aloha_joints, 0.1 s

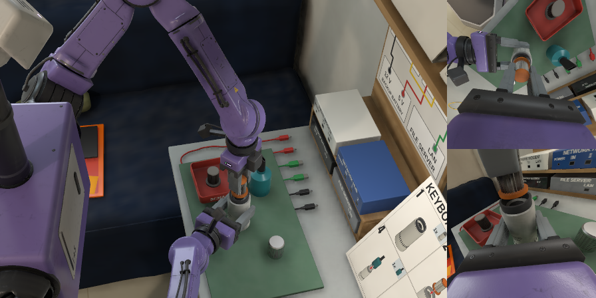R joints 44 5 85 79 -58 34 92, 450 236 74, 59 78 -19, 80 -60 0, 55. L joints 140 30 19 116 -42 -50 18, 448 235 170, 0 0 -100, 62 78 0, 29. Torso joints 818. Camera 356 -673 1314, 4 66 -75, 100 -5 1
[2.443, 0.517, 0.325, 2.024, -0.739, -0.876, 0.308, 0.30, 0.760, 0.081, 1.475, 1.382, -1.013, 0.600, 1.609, 0.58, 0.818]

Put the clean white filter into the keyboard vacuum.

[2.441, 0.517, 0.326, 2.024, -0.740, -0.874, 0.305, 0.00, 0.760, 0.080, 1.475, 1.381, -1.013, 0.600, 1.609, 0.48, 0.818]
